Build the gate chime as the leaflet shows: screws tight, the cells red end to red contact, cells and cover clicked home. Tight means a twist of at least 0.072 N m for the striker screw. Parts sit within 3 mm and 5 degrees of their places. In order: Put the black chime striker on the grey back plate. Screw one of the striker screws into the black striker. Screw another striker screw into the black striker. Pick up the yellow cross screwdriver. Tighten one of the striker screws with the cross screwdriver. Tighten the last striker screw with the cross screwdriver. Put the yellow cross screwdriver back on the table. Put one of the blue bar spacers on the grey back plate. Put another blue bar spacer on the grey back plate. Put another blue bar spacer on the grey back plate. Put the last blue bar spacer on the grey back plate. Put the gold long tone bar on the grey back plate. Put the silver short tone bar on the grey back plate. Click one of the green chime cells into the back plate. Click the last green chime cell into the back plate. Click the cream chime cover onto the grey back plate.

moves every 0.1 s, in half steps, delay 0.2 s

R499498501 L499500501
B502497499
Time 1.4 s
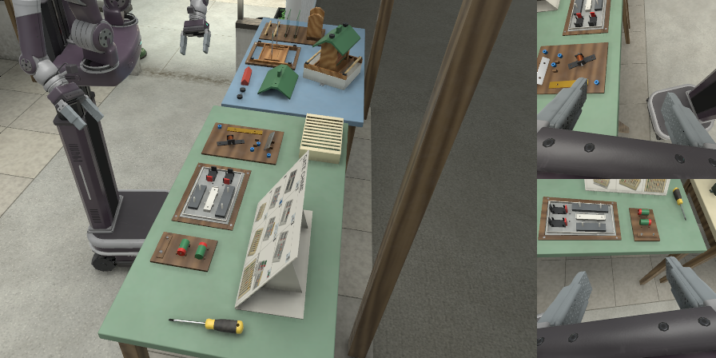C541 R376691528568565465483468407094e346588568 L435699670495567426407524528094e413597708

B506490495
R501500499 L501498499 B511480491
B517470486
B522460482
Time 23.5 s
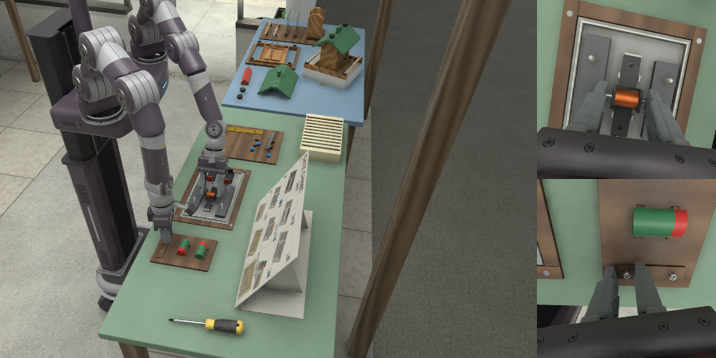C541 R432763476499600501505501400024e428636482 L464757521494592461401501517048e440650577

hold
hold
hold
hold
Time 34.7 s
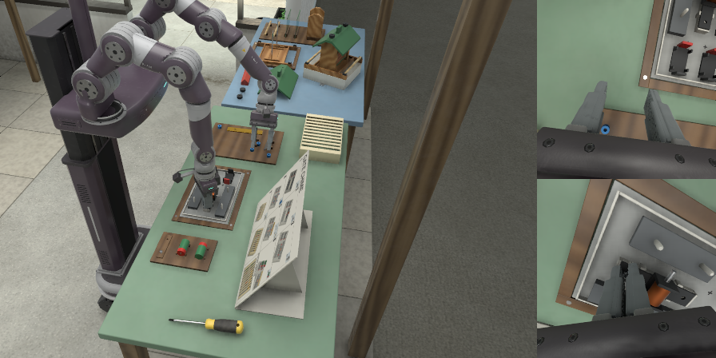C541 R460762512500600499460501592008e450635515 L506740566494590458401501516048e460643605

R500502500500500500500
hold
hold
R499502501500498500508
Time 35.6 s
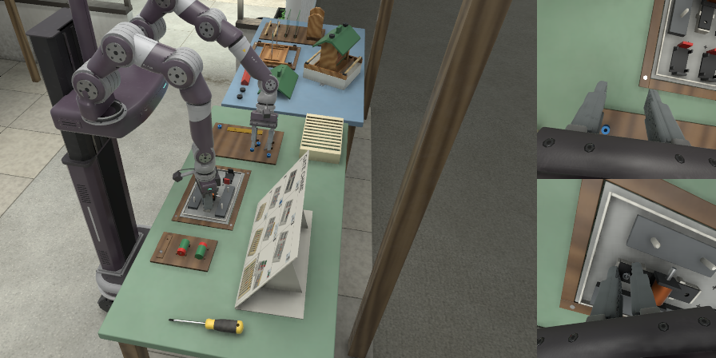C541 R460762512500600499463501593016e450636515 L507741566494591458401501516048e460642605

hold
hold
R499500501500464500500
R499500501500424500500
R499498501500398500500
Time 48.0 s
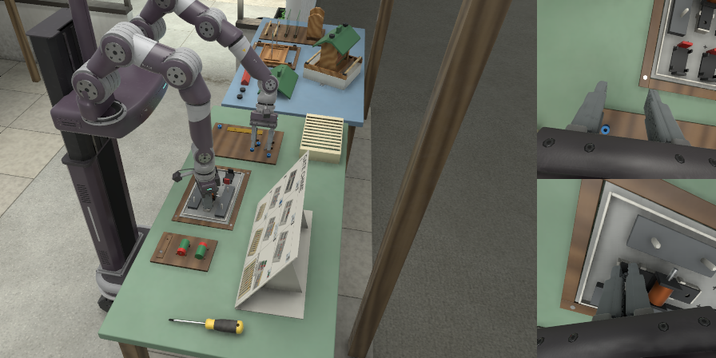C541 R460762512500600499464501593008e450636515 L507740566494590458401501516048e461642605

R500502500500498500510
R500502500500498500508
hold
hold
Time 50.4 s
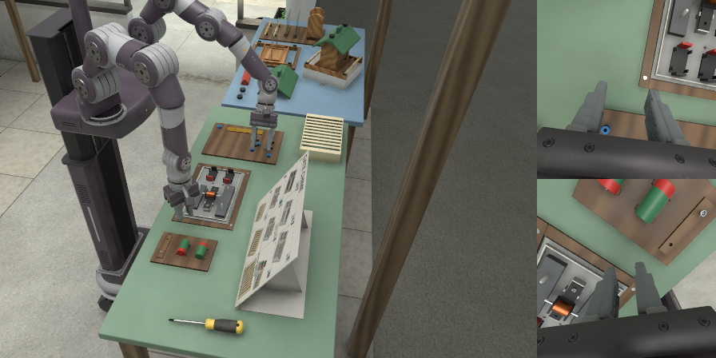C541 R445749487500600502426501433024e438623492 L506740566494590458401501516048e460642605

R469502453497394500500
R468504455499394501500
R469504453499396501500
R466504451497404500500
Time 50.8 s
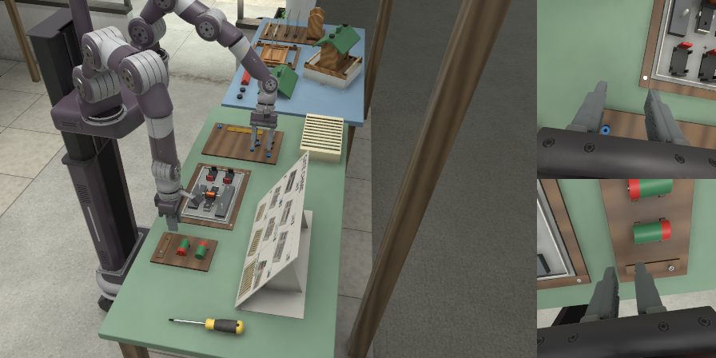C541 R439750477500600501496501400024e433623484 L507740566494590458401501516048e460642605

R466504448497418500500
R471504458499448501500
R477502471499476501500
R487500485499492501500
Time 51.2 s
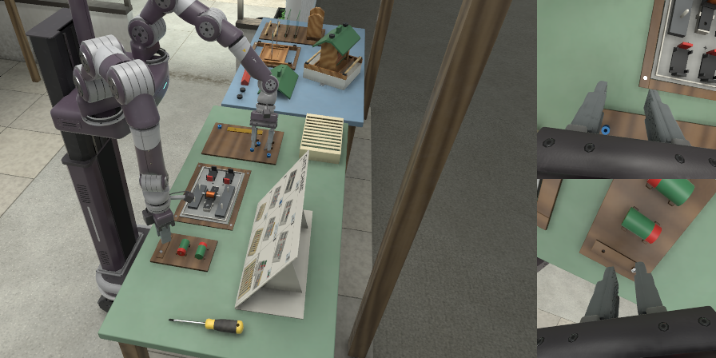C541 R432752466500600500558501418024e428625474 L507740566494591458401501516048e460642605

R491500495500498500500
hold
hold
hold
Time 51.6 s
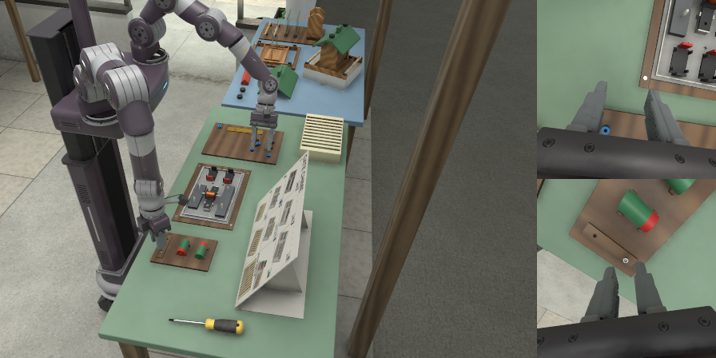C541 R430752462499600501563501422024e426625469 L507741566494591458401501516048e460642605

R499498501
hold
R497504503
R499510504
R499518504
R499524504499500499500
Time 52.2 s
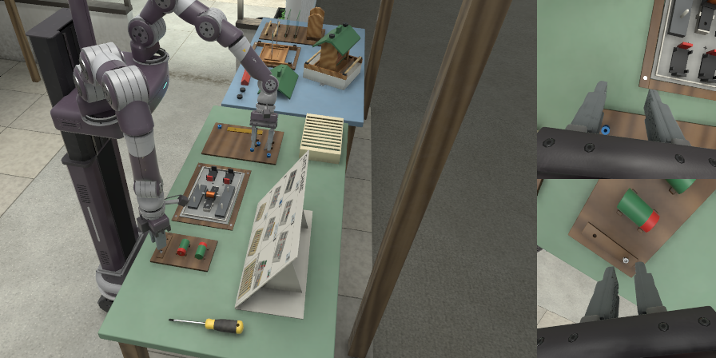C541 R430753462499600501563501422024e426626469 L507740566494591458401501516048e460642605

R499528504
R500528503
R500522503
R499516504
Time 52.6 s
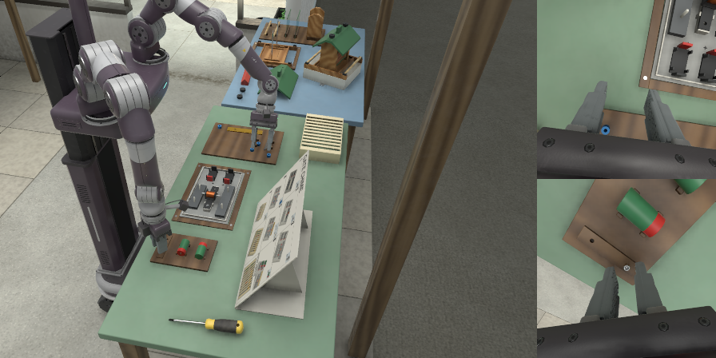C541 R430759463500600500563500422024e425631470 L507740566494591458401501516048e460642605

R500510503
R499504501
R497500503
hold
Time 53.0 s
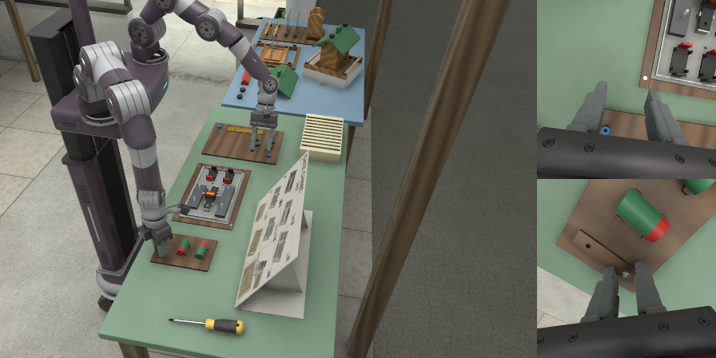C541 R430762463500600500563500422024e425635470 L507740566494591458401501516048e460642605

hold
hold
hold
R499498504
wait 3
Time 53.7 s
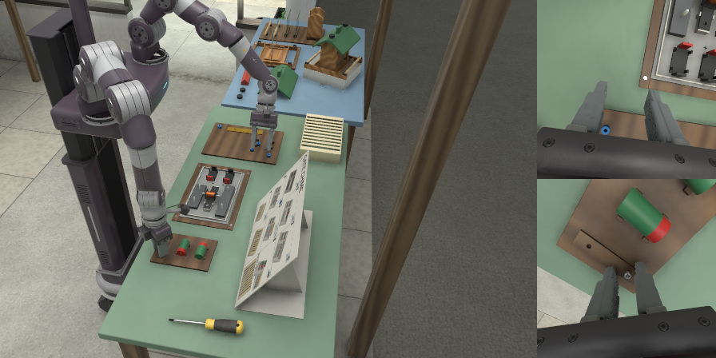C541 R430762463500600500563500422024e425636471 L507740566494591458401501516048e460642605

R500498500
hold
R499498501
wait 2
R499498501500500500483
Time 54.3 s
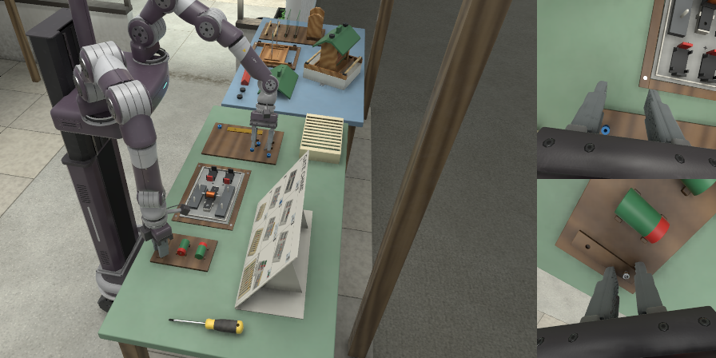C541 R430762463500600500563500422024e426636470 L507740566494591458401501516048e460642605

hold
hold
hold
R497498503
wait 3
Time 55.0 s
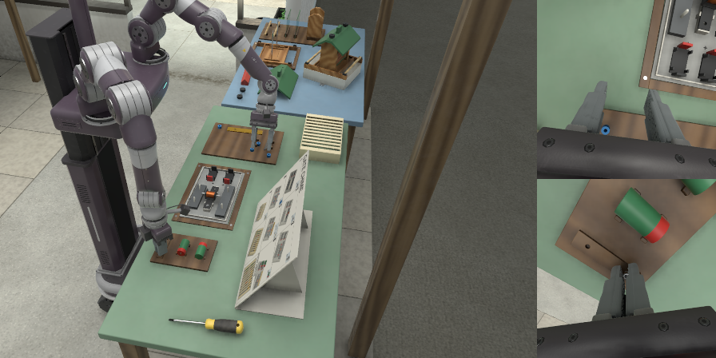C541 R430762463500600500563500422008e426636470 L507740566494591458401501516048e460642605

R499494501
R499488501
R499474504
R500460508500492500500
R510452525500462500500
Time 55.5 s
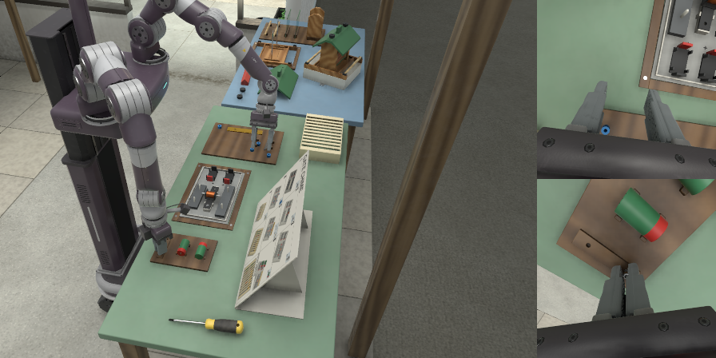C541 R430761463500600500563500422008e426635470 L507740566494591458401501516048e460642605

R518454543500428500500
R519466550500406500500
R518480546500396500500
R515490538500392500500
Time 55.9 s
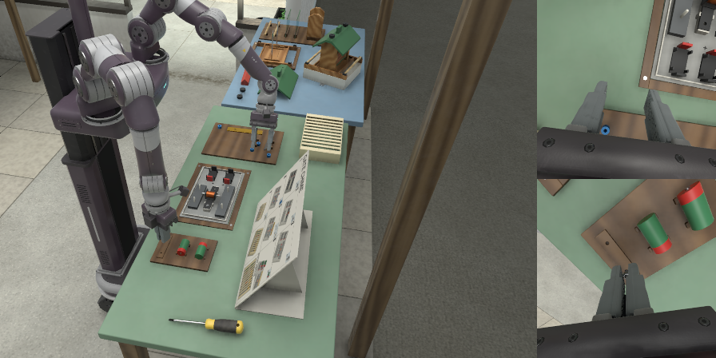C541 R433752468500600500586500450008e427626475 L507740566494591458401501516048e460642605

R511492532501392501500
R511494529501394501500
R511494529500396500500
R511494529500396500500
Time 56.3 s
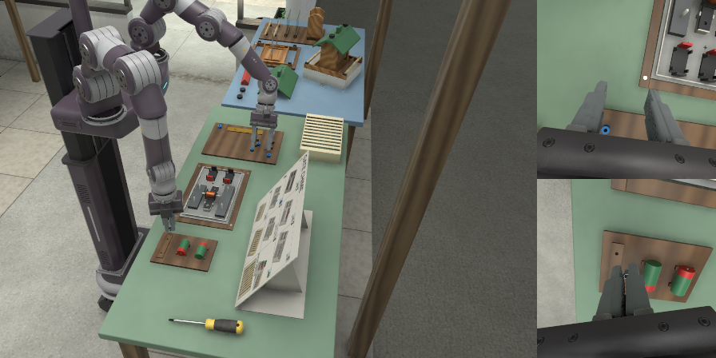C541 R436749476500600500596500527008e430623482 L507740566494591458401501516048e460642605

R511494529500394500500
R513496531500392500500
R511496529499392501500
R511496529499392501500
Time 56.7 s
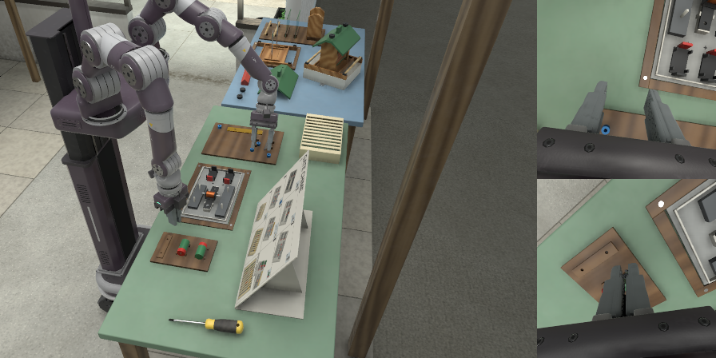C541 R439749482500600500549500587008e433622486 L507740566494591458401501516048e460642605

R510498531500394500500
R510498531500394500500
R510498531500392500500
R511496529501392501500
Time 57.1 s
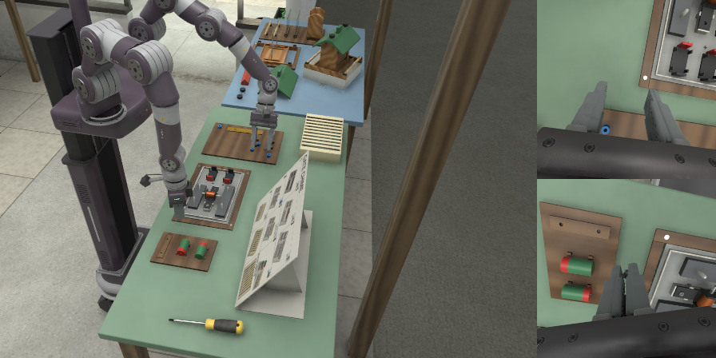C541 R442748488499600500471500596008e435622493 L507740566494591458401501516048e460642605

R510498531501394501500
R513498531500394500500
R513498531500392500500
R511498529500392500500
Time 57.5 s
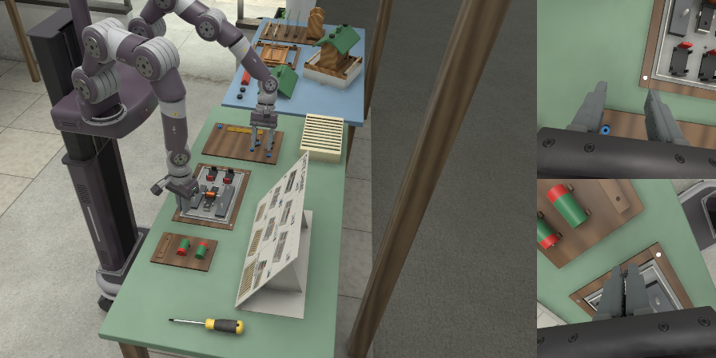C541 R445748494499600500411499546008e438621497 L507741566494591458401501516048e460642605

R511498529501392499500
R511498529501392499500
R510498531500394500500
R511498529500394500500
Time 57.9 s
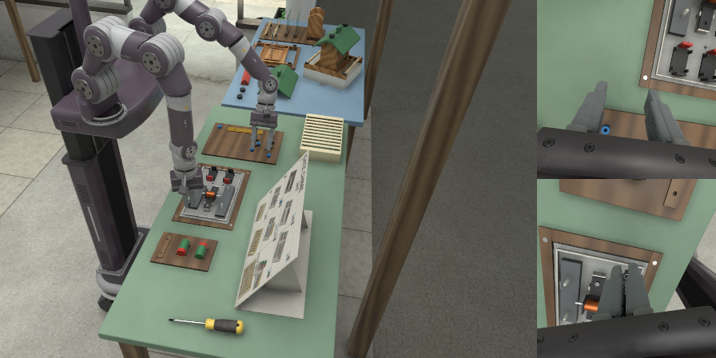C541 R448748500499600500406499467008e440621503 L507740566494591458401501516048e460642605

R511498529500392500500
R511500529500392500500
R511500529500392500500
R511498529501392501500
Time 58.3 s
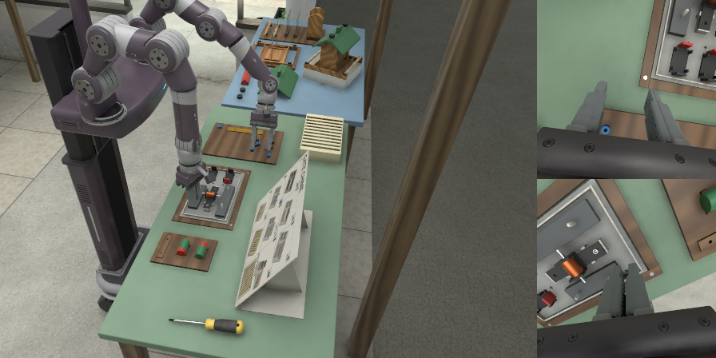C541 R451748506499600499459499409008e443621508 L507740566494591458401501516048e460642605

R511498529501394501500
R510500528501394499500
R510500528501392499500
R511500529500392500500
